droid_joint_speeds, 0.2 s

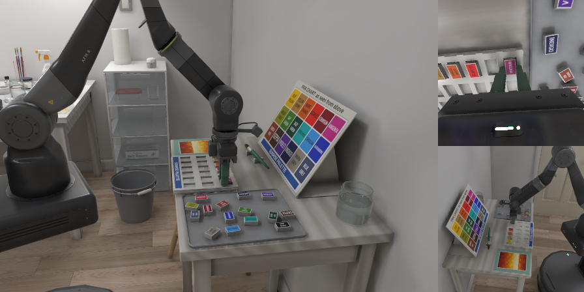R joints 19 46 90 0 44 5, 499 -223 829, 0 0 -100, -41 -91 0, 19. Torso joints 431. Base. Camera 2 -936 1292, 51 77 -39, 83 -55 2

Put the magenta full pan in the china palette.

[0.00, 0.01, 0.00, 0.00, 0.00, 0.00, 0.68, 0.000, 0.000, 0.000, 0.00]
